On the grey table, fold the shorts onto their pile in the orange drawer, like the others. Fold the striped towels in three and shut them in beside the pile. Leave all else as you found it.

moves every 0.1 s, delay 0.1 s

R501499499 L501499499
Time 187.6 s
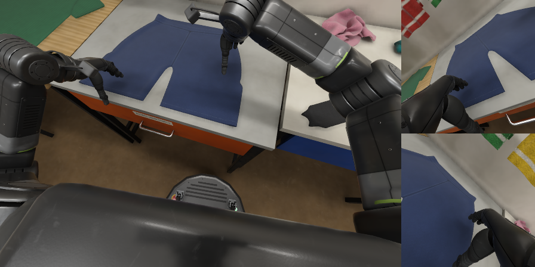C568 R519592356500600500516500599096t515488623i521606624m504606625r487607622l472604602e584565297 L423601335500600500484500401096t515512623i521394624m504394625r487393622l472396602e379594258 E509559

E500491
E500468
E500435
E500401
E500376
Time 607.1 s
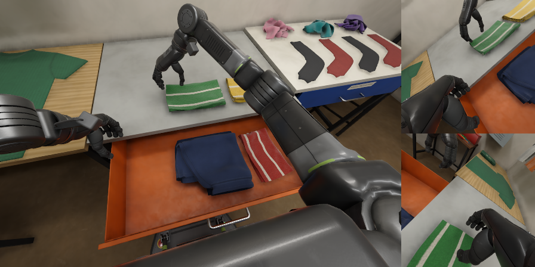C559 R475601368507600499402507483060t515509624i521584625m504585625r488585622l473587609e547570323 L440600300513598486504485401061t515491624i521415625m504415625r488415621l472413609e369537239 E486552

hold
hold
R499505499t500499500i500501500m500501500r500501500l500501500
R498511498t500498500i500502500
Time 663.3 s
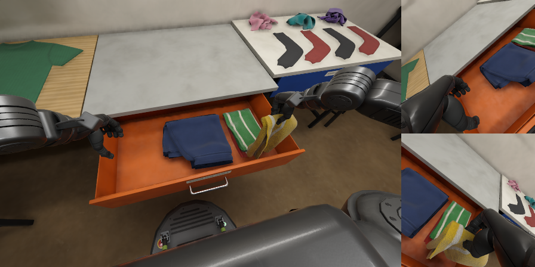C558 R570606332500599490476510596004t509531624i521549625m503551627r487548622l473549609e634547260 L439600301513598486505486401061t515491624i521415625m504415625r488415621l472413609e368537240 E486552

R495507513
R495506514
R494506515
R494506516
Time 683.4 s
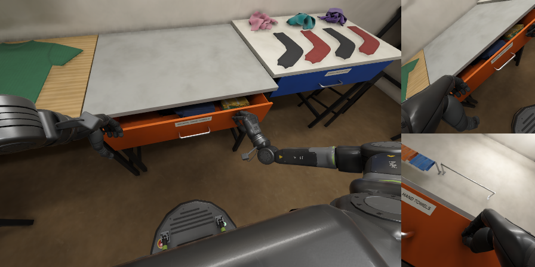C558 R545641359457551575485414549000t514539624i522548625m504549624r488549621l473553610e618585283 L439600301513598486505486401061t515491624i521415625m504415625r488415621l472413609e368537240 E486552

R495499517
R496499516500501500500
R496499515
R496499514
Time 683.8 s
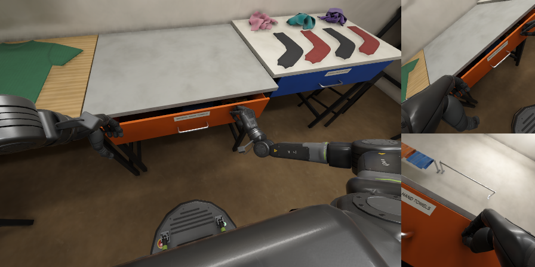C558 R543641366458550576486414549000t514539624i522548625m504549624r488549621l473553610e615587285 L439600301513598486505486401061t515491624i521415625m504415625r488415621l472413609e368537240 E486552

R496499513
R497499511501500500500i500501500
R497499510
R498500508
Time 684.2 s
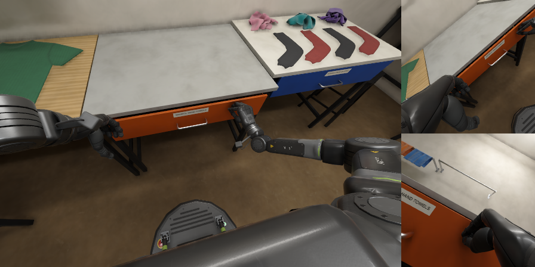C558 R542641372458550576486414549000t514539624i522548625m504549624r488549621l473553610e613589287 L439600301513598486505485401061t515491624i521415625m504415625r488415621l472413609e368537240 E486552

R498500506
R498499505
R498499505
R498499505
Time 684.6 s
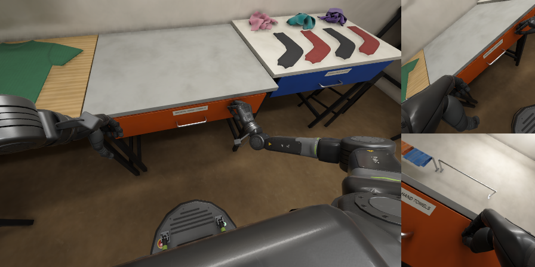C558 R541641374458549576486414548000t514539624i521548625m504549624r488550621l473553610e611590289 L439600301513598486505485401061t515491624i521415625m504415625r488415621l472413609e368537240 E486552

R499499504
R499499504
hold
R499499502
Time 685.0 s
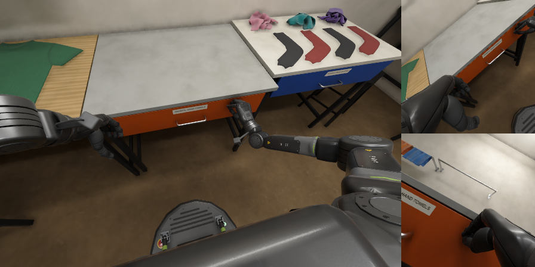C558 R541641376458549576486414548000t514539624i521548625m504549624r488550621l473553610e611590289 L439600301513598486505485401061t515491624i521415625m504415625r488415621l472413609e368537240 E486552

hold
hold
R500500497i500503501m500503501r499502501l499500500
R501499493t500491502i502515504m499515504r499512504l497511502
R503499490499500500500t500465503i502535504m499536505r498535505l495531501
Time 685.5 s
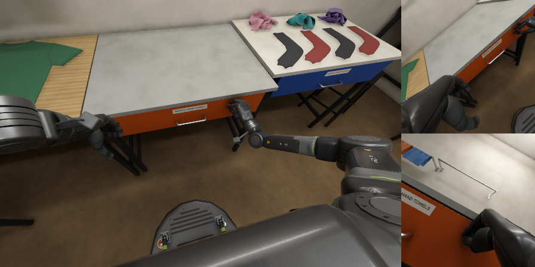C558 R541641376458549576486414548000t514539624i521549625m504550624r488550621l473553610e610590289 L439600301513598486505485401061t515491624i521415625m504415625r488415621l472413609e368537240 E486552

R503499488t501451499i501548500m500546501r500547501l498540496
R503497488t501459496i499543495m500545497r500545497l502537491
R502496490500500500500m501536494r500536494e505494498
R503496490m501526494r501526493l503510495
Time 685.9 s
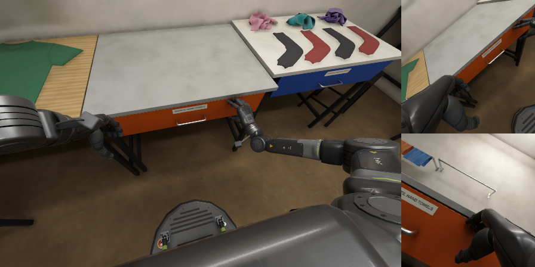C558 R542641371458550576486414549083t515495625i523595627m504591627r487588625l469594607e613589287 L439600301513598486505486401061t515491624i521415625m504415625r488415621l472413609e368537240 E486552

R503495488499499499500i499506498m501519495r501519493l501503498
R505493485498499499500t501500500m501514497r501516494
R505494481497498499500m500497502r500499501
R507493480497498498500m499490503r499491504
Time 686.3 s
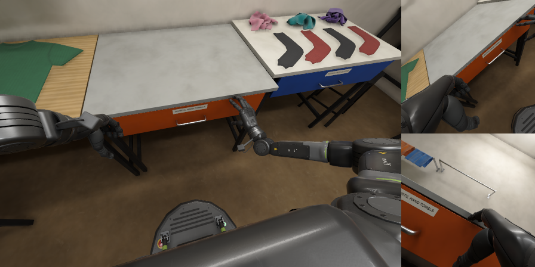C559 R544640366459552575485415551096t515487623i521604625m505618621r488617617l472603603e617586285 L439600301513598486505485401061t515491624i521415625m504415625r488415621l472413609e368537240 E486552

R507493479497499498500m499489503r499490504
R506493480497499498500r500494502
R506492481497498499500
R506491482496498498500
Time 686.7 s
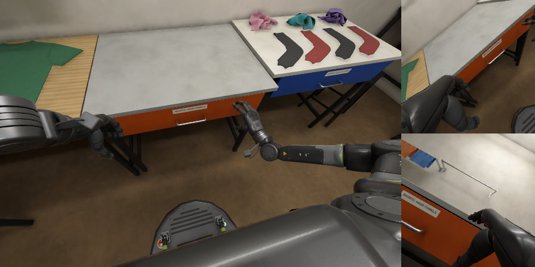C558 R546637357459556572482418554096t516488623i521605625m504607625r487608621l472602603e622580281 L439600301513598486505485401061t515491624i521415625m504415625r488415621l472413609e368537240 E486552

R506490482496498498500t499500500
R506488482496498498500
R506487482495498498500
R506486483494498497500
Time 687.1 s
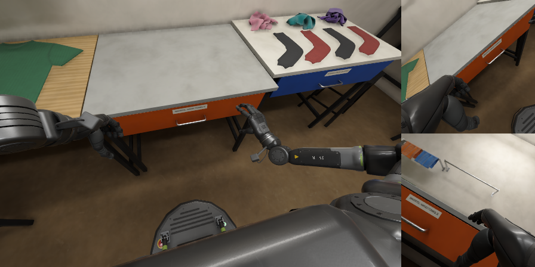C558 R549633350458561567479422558096t515488623i521605625m504607625r488607621l472602603e626573276 L439600301513598486505485401061t515491624i521415625m504415625r488415621l472413609e368537240 E486552

R506486484495498497500
R505486485495498497500
R504487485495498497500
R504487487495499498500
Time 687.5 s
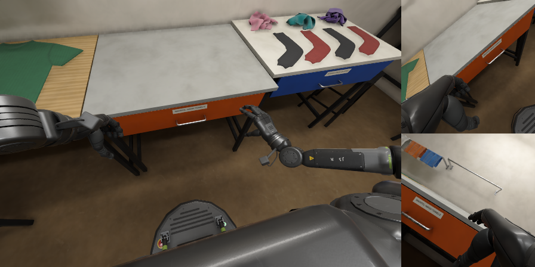C558 R552628343460568561474428564096t515488623i521605625m504607625r488607621l472602603e631563271 L439600301513598486505485401061t515491624i521415625m504415625r488415621l472413609e368537240 E486552

R504488489496499498500
R503489491496498498500
R503491492497498498500
R502491493497499498500
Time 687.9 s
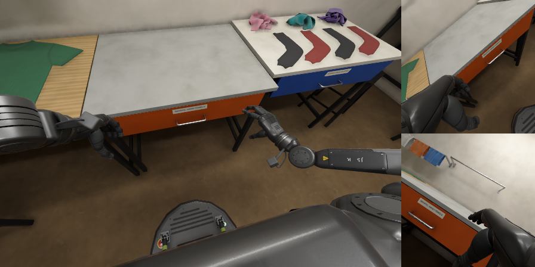C558 R553624338461573556470433568096t515488623i521605625m504607625r488607621l472602603e633556267 L439600301513598486505485401061t515491624i521415625m504415625r488415621l472413609e368537240 E486552

R502492493497499498500
R502492493498499499500
R502493494498499499500
R501493495498499499500
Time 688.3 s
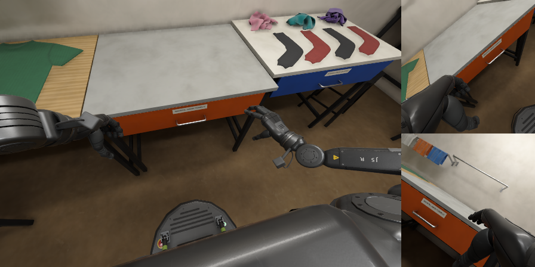C558 R555621334462576552468436570096t515488623i521605625m504607625r488607621l472602603e634550264 L439600301513598486505485401061t515491624i521415625m504415625r488415621l472413609e368537240 E486552

R501493496498499499500
R501494497498500499500
R501495498498500499500
hold
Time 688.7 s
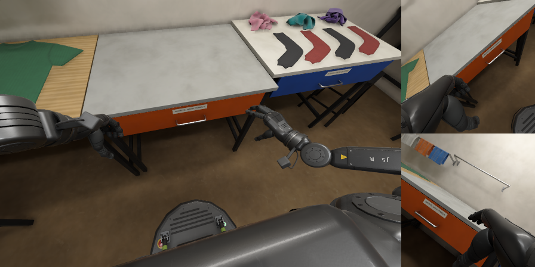C558 R555619333463578549466439571096t515488623i521605625m504607625r488607621l472602603e634547261 L439600301513598486505486401061t515491624i521415625m504415625r488415621l472413609e368537240 E486552

hold
hold
hold
hold
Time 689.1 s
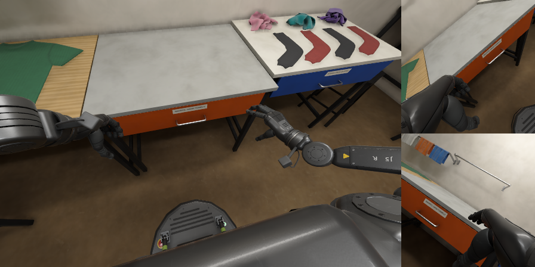C558 R555618332463579548466440572096t515488623i521605625m504607625r488607621l472602603e634546261 L439600301513598486505486401061t515491624i521415625m504415625r488415621l472413609e368537240 E486552

hold
hold
hold
hold
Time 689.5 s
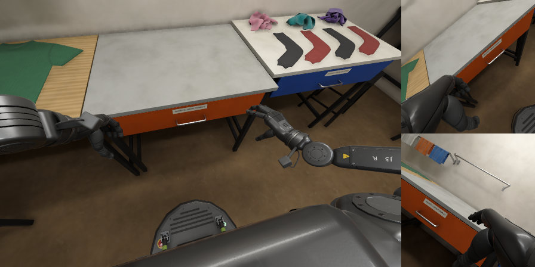C558 R555618332463579549466440572096t515488623i521605625m504607625r488607621l472602603e634546261 L439600301513598486505486401061t515491624i521415625m504415625r488415621l472413609e368537240 E486552

hold
hold
hold
hold
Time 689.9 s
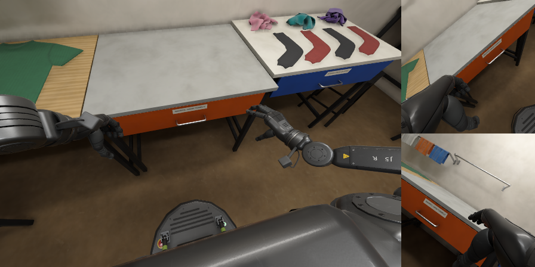C558 R555618332463579549466440572096t515488623i521605625m504607625r488607621l472602603e634546261 L439600301513598486505486401061t515491624i521415625m504415625r488415621l472413609e368537240 E486552

done
